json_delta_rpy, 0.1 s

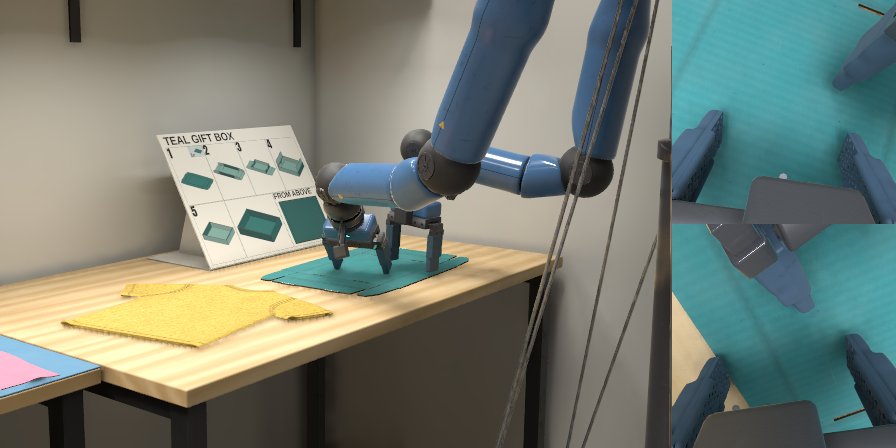R 456 -174 27, 6 -2 -100, 97 -24 7, 94. L 538 -116 21, 10 -61 -79, -99 -16 0, 93. Base. Camera -401 1498 414, 52 -84 -17, -85 -53 0

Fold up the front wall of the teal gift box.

{"left": {"grip": 1.00}, "base": {"forward": -0.4, "left": 0.1, "turn_left": 0.0}}
